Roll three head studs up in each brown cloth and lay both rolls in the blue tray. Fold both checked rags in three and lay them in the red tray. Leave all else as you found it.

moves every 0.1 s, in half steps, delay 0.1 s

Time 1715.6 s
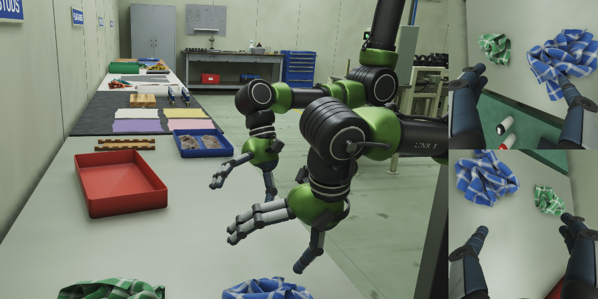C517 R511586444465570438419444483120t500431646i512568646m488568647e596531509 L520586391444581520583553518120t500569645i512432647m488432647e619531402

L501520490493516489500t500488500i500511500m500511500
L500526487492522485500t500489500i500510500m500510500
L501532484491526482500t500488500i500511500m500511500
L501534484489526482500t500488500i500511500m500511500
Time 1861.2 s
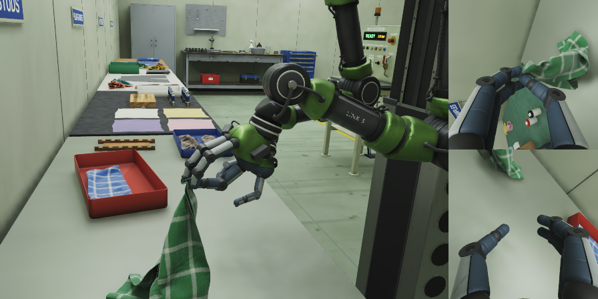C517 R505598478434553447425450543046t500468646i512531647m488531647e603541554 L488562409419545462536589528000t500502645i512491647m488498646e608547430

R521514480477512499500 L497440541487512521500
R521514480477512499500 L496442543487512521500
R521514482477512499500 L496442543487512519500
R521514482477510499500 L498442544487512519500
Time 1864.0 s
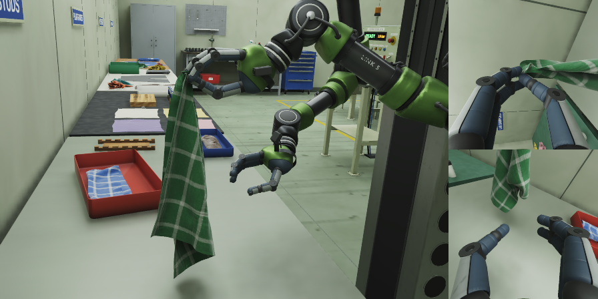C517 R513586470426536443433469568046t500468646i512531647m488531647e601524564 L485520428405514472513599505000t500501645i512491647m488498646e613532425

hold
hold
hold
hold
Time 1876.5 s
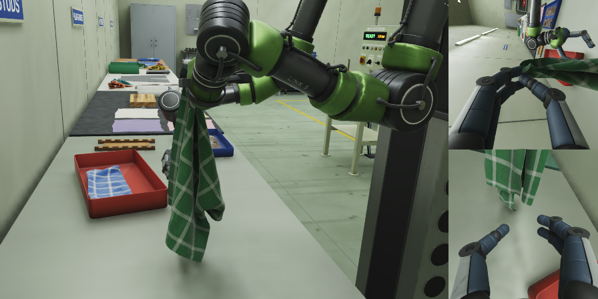C517 R474590485493555417407467486046t500468646i512531647m488531647e543525535 L481526443469514594505599487000t500501645i512491647m488498646e575527422

R500502500503484509500 L499508515500512500500
R499502502504484508500 L499508516500512500500
R499502502504484508500 L498508518500512500500
R499502502502484507500 L498510518500512500500
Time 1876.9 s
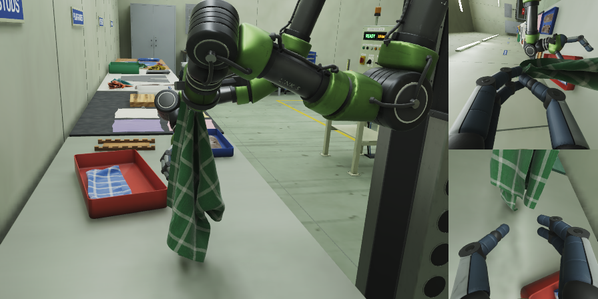C517 R474591485499556417411463476046t500468646i512531647m488531647e540524534 L481527446476514596504599487000t500501645i512491647m488498646e572526421

R499502502501484509500 L498512518500512500500
R500500500501484509500 L499512521500512500500
R500500500503484509500 L499512521500512500500
R500500500503484509500 L499512523500512500500
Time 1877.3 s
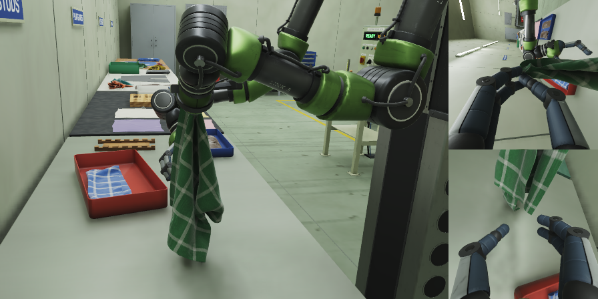C517 R474591485504557418415459468046t500468646i512531647m488531647e538523533 L480529449483514598504599487000t500501645i512491647m488498646e570525422

R500500500504484508500 L499512523500512500500
R502500501502484507500 L499512523500512500500
R502500501502486507500 L499512521500512500500
R502500501502490507500 L499508516
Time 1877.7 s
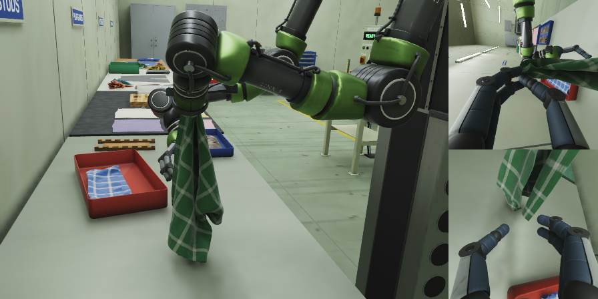C517 R474591485508559419419456461046t500468646i512531647m488531647e537523533 L480531452488514598503599487000t500501645i512491647m488498646e568525422

R502498501501494504500 L501506511
hold
R502498501
hold
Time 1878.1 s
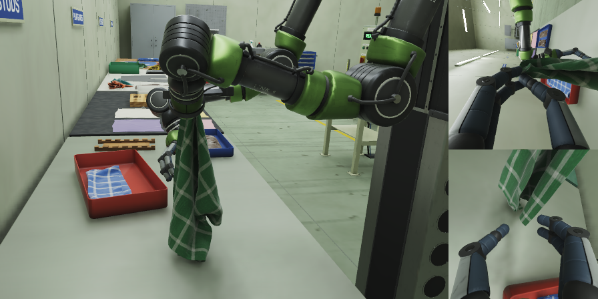C517 R474592485510559420422454457046t500468646i512531647m488531647e536523532 L480533454492514599503599487000t500501645i512491647m488498646e567524422

L502498501
hold
hold
hold
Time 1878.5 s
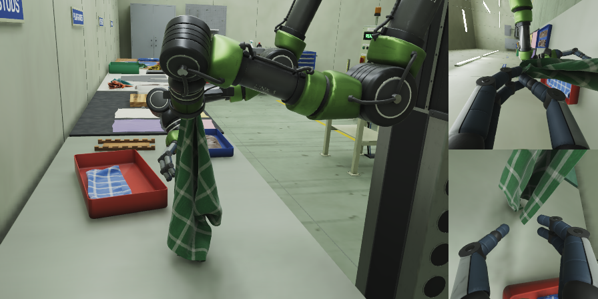C517 R474591485510559420422454457046t500468646i512531647m488531647e536523532 L480533454492514599503599487000t500501645i512491647m488498646e566524422

hold
hold
hold
hold
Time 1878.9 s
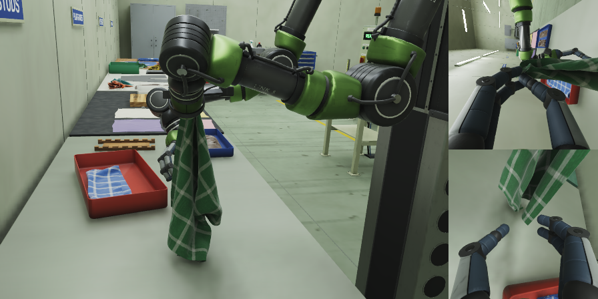C517 R474591485510559420422454457046t500468646i512531647m488531647e536523532 L480533454492514599503599487000t500501645i512491647m488498646e566524422

hold
hold
hold
hold
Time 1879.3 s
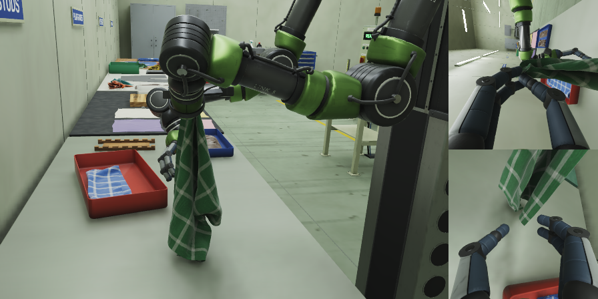C517 R474591485510559420422454457046t500468646i512531647m488531647e536523532 L480533454492514599503599487000t500501645i512491647m488498646e566524422

R501502496
R499504489
R496510482
R494514475
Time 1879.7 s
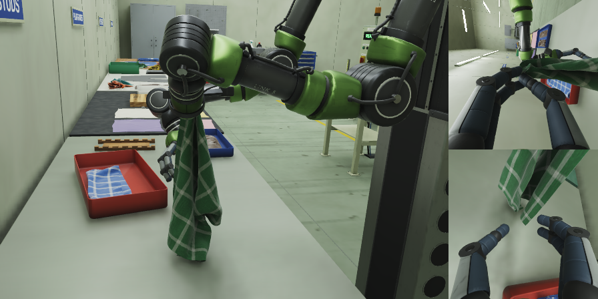C517 R474592485510559420422454457046t500468646i512531647m488531647e536523532 L480533454492514599503599487000t500501645i512491647m488498646e566524422

R495518471
R499518472
R501518473
R502518473
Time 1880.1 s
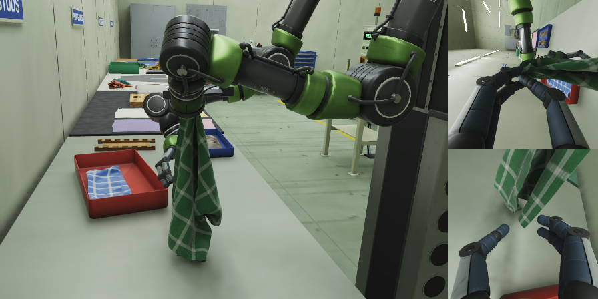C517 R472595480510559420422454457046t500468646i512531647m488531647e532521530 L480533454492514599503599487000t500501645i512491647m488498646e566524422

R504518474
R506518475
R504516476
R506516477
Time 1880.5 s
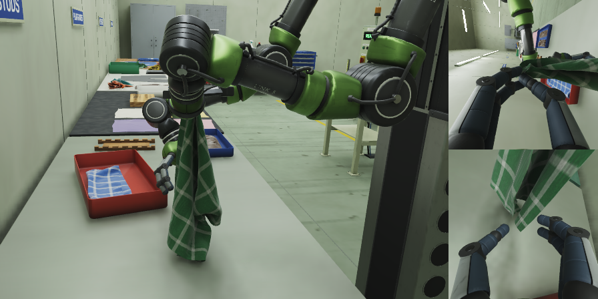C517 R473598476510559420422454457046t500468646i512531647m488531647e530520529 L480533454492514599503599487000t500501645i512491647m488498646e566524422

R504514480
R505512485
hold
hold
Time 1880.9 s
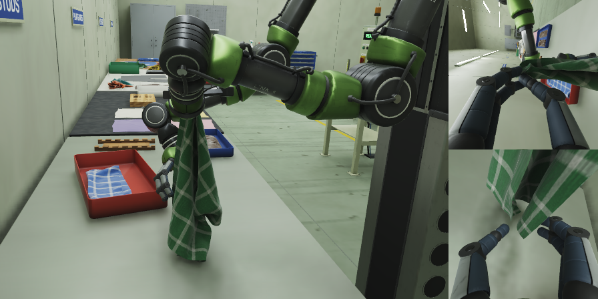C517 R473600473510559420422454457046t500468646i512531647m488531647e529519527 L480533454492514599503599487000t500501645i512491647m488498646e566524422

hold
hold
hold
hold
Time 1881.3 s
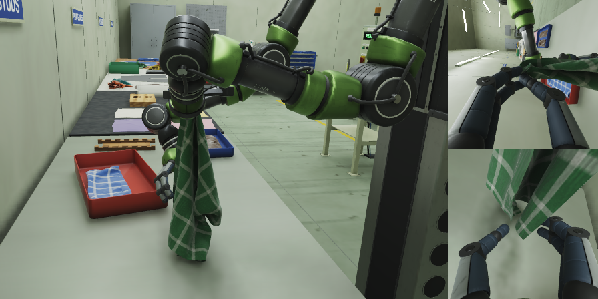C517 R473601473510559420422454457046t500468646i512531647m488531647e529519527 L480533454492514599503599487000t500501645i512491647m488498646e566524422

hold
hold
R502498501501498498500t500506500i500495500m500495500
hold
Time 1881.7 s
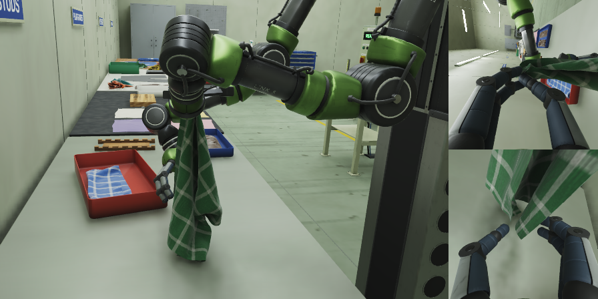C517 R473601473510559420422454457046t500468646i512531647m488531647e529519527 L480533454492514599503599487000t500501645i512491647m488498646e566524422

R502498501503498497500t500506500i500495500m500495500
R502498501504498495500t500506500i500495500m500495500
R502498501504498495500t500506500i500495500m500495500
R502500501504496493500t500506500i500495500m500495500
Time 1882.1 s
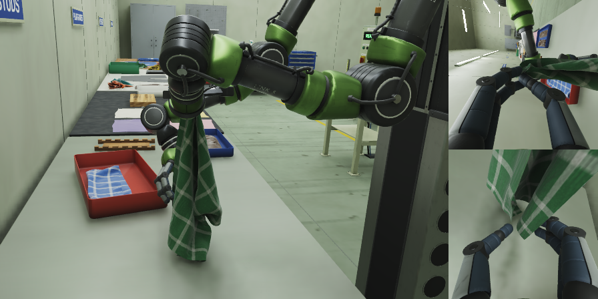C517 R473601473512560421422457455031t500476646i512524647m488525647e527518526 L480533454492514599503599487000t500501645i512491647m488498646e566524422

R504500501504496493500t500506500i500495500m500495500
R502498501504496493500t500506500i500495500m500495500
R504498501504498493500t500506500i500495500m500495500
R502498501504498495500t500506500i500495500m500495500
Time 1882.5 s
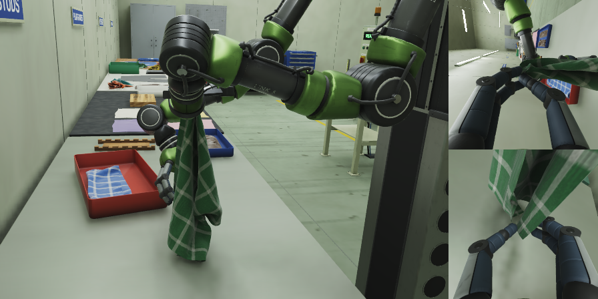C517 R473601473515561422421460453020t500483646i512519647m488519647e524516526 L480533454492514599503599487000t500501645i512491647m488498646e566524422

R502498501504498495500t500506500i500495500m500495500
Rt500506500i500495500m500495500
Rt500506500i500495500m500495500
Rt500506500i500495500m500495500
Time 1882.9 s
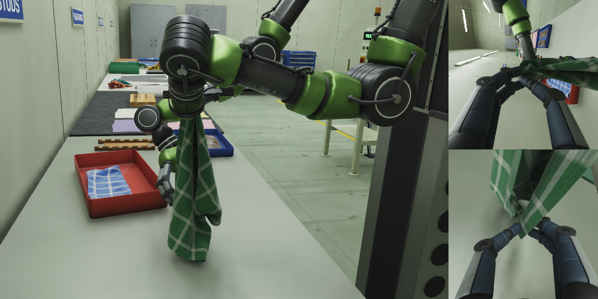C517 R473601473518562424421464451005t500491646i512513647m488513647e521515525 L480533454492514599503599487000t500501645i512491647m488498646e567524422

Rt500506500i500495500m500495500
Rt500506500i500495500m500495500
Ri500494500m500494500
Ri500493499m500493499
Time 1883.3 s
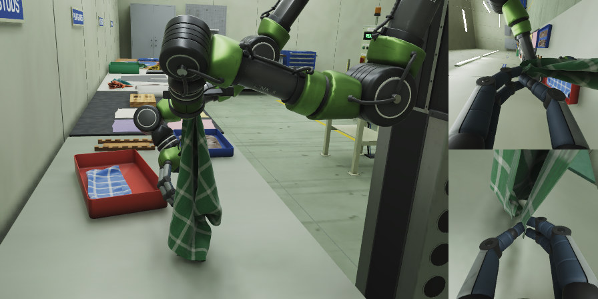C517 R473601473518562424420464451000t500495647i512509648m488509648e521515525 L480533454492514599503599487000t500501645i512491647m488498646e567524422

Rt500503499i500492499m500492499
Rt500507496i500494497m500494497
Rt500516491i500487494m500487494
Rt500524486i500482490m500482490
